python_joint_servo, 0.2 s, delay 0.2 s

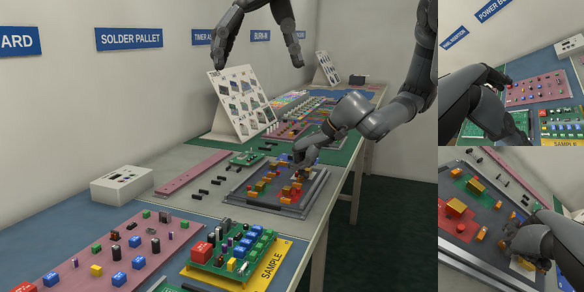R joints -15 40 -43 129 -20 -86 81, 367 -217 32, -3 -5 -100, 86 -50 0, 0, tips 43 82 86, 23 44 117, 6 36 73, -12 33 68. L joints 54 64 -37 132 57 -95 68, 532 142 363, 0 0 -100, -100 0 0, 96, tips 17 13 122, 29 -106 123, 6 -107 125, -18 -107 121. Torso joints 708. Base. Camera 577 710 401, 3 -95 -30, -100 -3 -1
right.servo_j([-0.270, 0.704, -0.757, 2.260, -0.357, -1.507, 1.408])
right.gripper.move(0.000)
right.move_thumb(0.043, 0.082, 0.086)
right.move_index(0.023, 0.044, 0.117)
right.move_middle(0.006, 0.036, 0.073)
right.move_ring(-0.012, 0.033, 0.068)
left.servo_j([0.943, 1.122, -0.640, 2.303, 0.997, -1.662, 1.183])
left.gripper.move(0.096)
left.move_thumb(0.017, 0.013, 0.122)
left.move_index(0.029, -0.106, 0.123)
left.move_middle(0.006, -0.107, 0.125)
left.move_ring(-0.018, -0.107, 0.121)
torso.move(0.708)
base.move(0.000, 0.000, 0.000)

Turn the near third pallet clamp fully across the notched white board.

right.servo_j([-0.274, 0.711, -0.743, 2.257, -0.347, -1.497, 1.403])
right.move_thumb(0.042, 0.082, 0.085)
right.move_index(0.024, 0.056, 0.123)
right.move_ring(-0.013, 0.033, 0.068)
left.servo_j([0.947, 1.118, -0.645, 2.298, 0.995, -1.663, 1.182])
base.move(0.000, 0.000, -0.001)
